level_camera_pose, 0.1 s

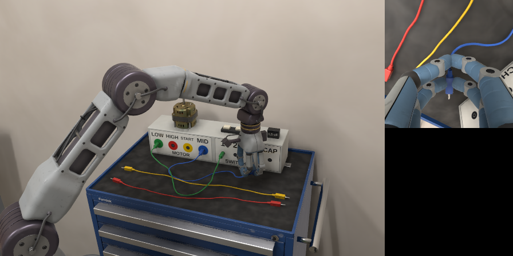R 143 684 1045, 0 100 0, -31 0 95, 0, tips 18 -1 146, 18 8 148, -18 11 145, -18 -10 145. Camera 737, -3 44 90, 100 6 0
R536671511500600500469500595000t500500500i500500500m500500500r500500500

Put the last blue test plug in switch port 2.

R531671513499600499444500583000t500535471i500449453m500453462r500546462
